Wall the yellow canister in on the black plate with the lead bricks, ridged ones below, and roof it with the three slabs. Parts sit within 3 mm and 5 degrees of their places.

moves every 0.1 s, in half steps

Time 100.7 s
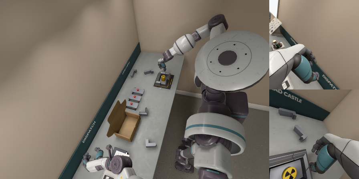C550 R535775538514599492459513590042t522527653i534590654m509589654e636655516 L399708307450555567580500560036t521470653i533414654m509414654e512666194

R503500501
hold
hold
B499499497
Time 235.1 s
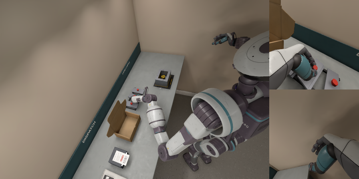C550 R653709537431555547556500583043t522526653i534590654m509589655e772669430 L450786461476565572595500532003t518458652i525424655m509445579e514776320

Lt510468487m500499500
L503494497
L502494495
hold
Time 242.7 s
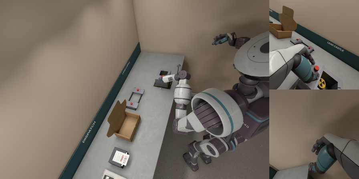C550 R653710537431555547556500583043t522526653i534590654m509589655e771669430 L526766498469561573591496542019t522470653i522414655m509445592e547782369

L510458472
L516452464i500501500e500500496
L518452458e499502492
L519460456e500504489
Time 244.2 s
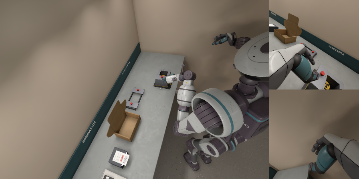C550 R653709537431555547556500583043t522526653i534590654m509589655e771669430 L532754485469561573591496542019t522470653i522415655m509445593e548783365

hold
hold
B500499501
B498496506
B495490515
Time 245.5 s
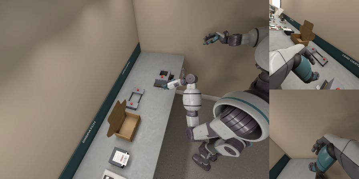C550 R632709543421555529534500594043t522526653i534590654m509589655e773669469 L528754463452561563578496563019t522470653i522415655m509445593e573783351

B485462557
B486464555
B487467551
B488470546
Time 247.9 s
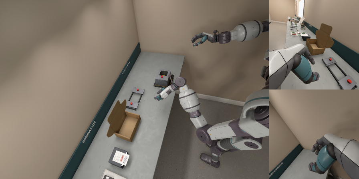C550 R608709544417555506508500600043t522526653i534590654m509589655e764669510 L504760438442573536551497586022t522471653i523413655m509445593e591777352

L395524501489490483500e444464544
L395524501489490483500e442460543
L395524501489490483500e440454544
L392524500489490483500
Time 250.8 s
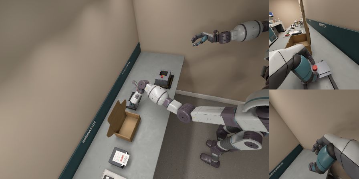C550 R608709544417555506508500600043t522526653i534590654m509589655e764669510 L443788441461591515537501593022t522472653i523413655m509445593e558744379

Lt500495500i501506500
hold
Lt500496500i501506500
Lt499496500i500505500
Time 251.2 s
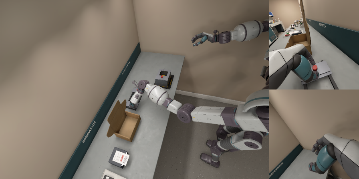C550 R608709544417555506508500600043t522526653i534590654m509589655e764669510 L443788441461591515537501593014t522467653i524419655m509445593e558744379

Li500505500
Lt499496500i500506500
Lt500496500i500501500
Lt500496500
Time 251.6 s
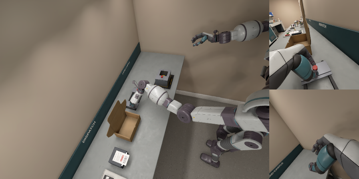C550 R608709544417555506508500600043t522526653i534590654m509589655e764669510 L443787441461591515537501593008t521463653i523423656m509445593e558744379

Lt501494499i501509498m500500499
Lt502482495i504522493m500500496
Lt503471489i506534486
Lt504467487i507535484m500500496
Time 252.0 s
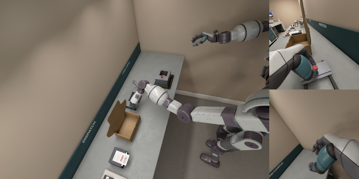C550 R608709544417555506508500600043t522526653i534590654m509589655e764669510 L443788441461591515537501593005t521460653i525425655m509445589e558744379

L501498502t504466487i506536484m500500496
L501496502m500500496
L501494502m500500496
L501490502m500500496
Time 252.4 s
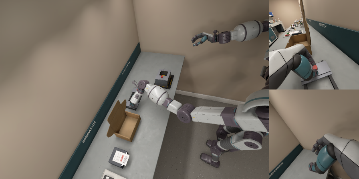C550 R608709544417555506508500600043t522526653i534590654m509589655e764669510 L443787441461591515537501593005t521460653i524425655m509445585e558744379

L501488502
L501486502t505466486m500500496
hold
hold
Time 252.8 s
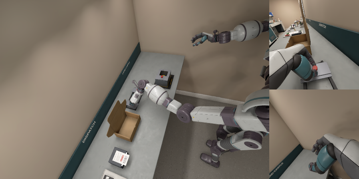C550 R608709544417555507508500600043t522526653i534590654m509589655e765669510 L442786442461591515537501593004t518460653i524426655m509445580e557744380

Lm500499498
hold
L503488497
L503476497t510467487
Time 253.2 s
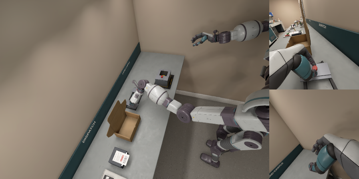C550 R608709544417555506508500600043t522526653i534590654m509589655e765669510 L442786442461591515537501593005t517460653i524426655m509444579e557744379

L502462499
L504444499
L504434499
L504428499t510466486
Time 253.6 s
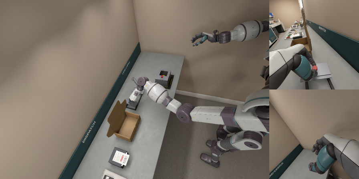C550 R608709544417555506508500600043t522526653i534590654m509589655e764669510 L443777442461591515537501593005t518460653i524426655m509444579e557743379

L504422499
L502414499e483480500
L502416499e481478501
L502424499e484480504
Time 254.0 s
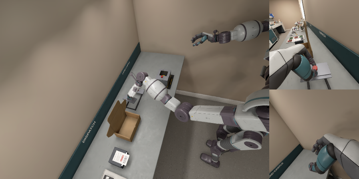C550 R608709544417555506508500600043t522526653i534590654m509589655e765668510 L442759442461591515537501593005t518460653i524426655m509444579e554740380

L504436499e489484504
L504444499t511466486i506534484e489484504
L502456499
L504478499
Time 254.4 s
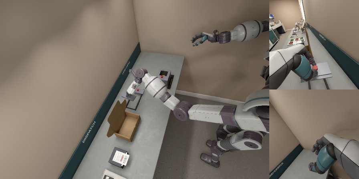C550 R608709544417555506508500600043t522526653i534590654m509589655e764668510 L443751441461591515537501593005t519460653i525426656m509444579e551736380

hold
hold
hold
hold
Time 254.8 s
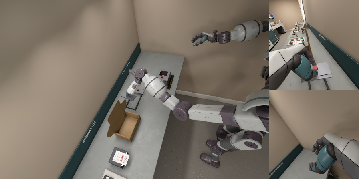C550 R608709544417555506508500600043t522526653i534590654m509589655e764669510 L442751441461591515537501593005t519460653i525426656m509444579e551737380

hold
L506490500t511466486
hold
hold
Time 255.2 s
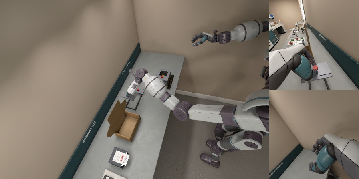C550 R608709544417555506508500600043t522526653i534590654m509589655e764669510 L443751441461591515537501593005t521460653i525426656m509444579e552737380

hold
hold
B501502498
B503506493
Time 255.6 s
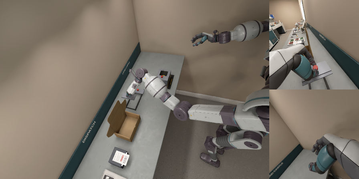C550 R608710544417555507508500600043t522526653i534590654m509589655e764669510 L443750442461591515537501593005t523461653i525426655m509444579e551737380

B505511488
B507515483
B508520479
B510523475
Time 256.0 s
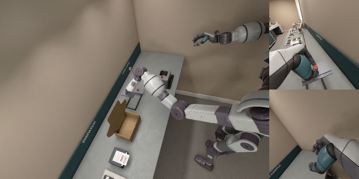C550 R611710544417555511513500599043t522526653i534590654m509589655e765669502 L440751450462591517542501591005t523461653i525426655m509444579e546737383

L501492497 B512527471
B514530467
B515533464
B516534462
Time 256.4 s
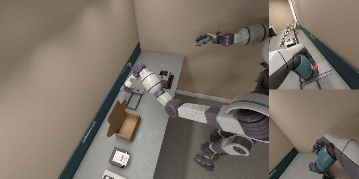C550 R616710541419555519523500597043t522526653i534590654m509589655e765669486 L437751465464591521551501586005t523461653i525426655m509444579e536736387

B517536460
B518538458
B518539457
B518539457
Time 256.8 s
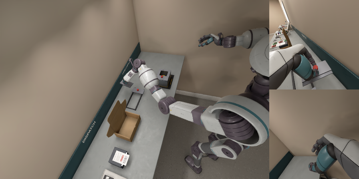C550 R622709538421555529535500594043t522526653i534590654m509589655e764669466 L435751484466591525561501579005t524461653i525426655m509444579e524736395

B518538458
L504492499503500501500 B518538458
B518537460
B517535461
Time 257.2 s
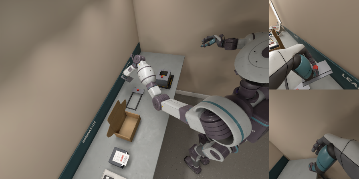C550 R627710535426555538546500589043t522526653i534590654m509589655e759669445 L435751504469591529570500571005t524461653i525426655m509444579e513737404

L501490497 B515532464
B513530467
B512527471
B511523474
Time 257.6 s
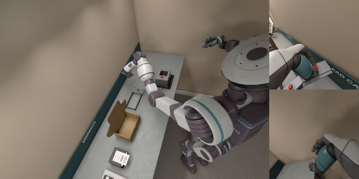C550 R631709531429555545554500584043t522526653i534590654m509589655e754669429 L437751518472591532576500565005t524461653i525426655m509444579e505737412

B509519479
Lt505466486 B507515483
B505511488
B503507493
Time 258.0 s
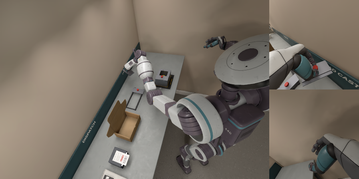C550 R633710530432555548558500582043t522526653i534590654m509589655e750669421 L438751526474591533579500561005t523461653i525426655m509444579e501737417

hold
hold
hold
hold
